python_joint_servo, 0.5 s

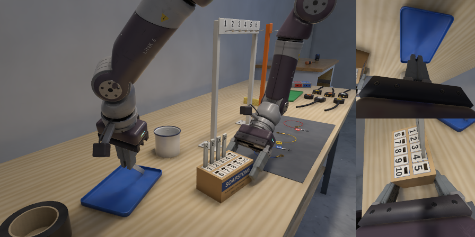R joints -9 59 58 56 109 47 9, 428 28 28, 19 74 -65, 96 -27 -2, 82. L joints 12 79 5 53 32 39 -117, 627 236 92, 22 -30 -93, 97 19 16, 5. Torso joints 857. Camera 254 601 370, 51 -80 -32, -85 -53 -2
right.servo_j([-0.159, 1.033, 1.011, 0.985, 1.897, 0.825, 0.159])
right.gripper.move(0.082)
left.servo_j([0.214, 1.379, 0.082, 0.923, 0.563, 0.677, -2.045])
left.gripper.move(0.005)
torso.move(0.857)

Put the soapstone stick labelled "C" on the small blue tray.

right.servo_j([-0.159, 1.031, 1.013, 0.985, 1.899, 0.825, 0.156])
right.gripper.move(0.076)
left.servo_j([0.171, 1.586, 0.002, 0.750, 0.108, 0.636, -1.633])
left.gripper.move(0.000)
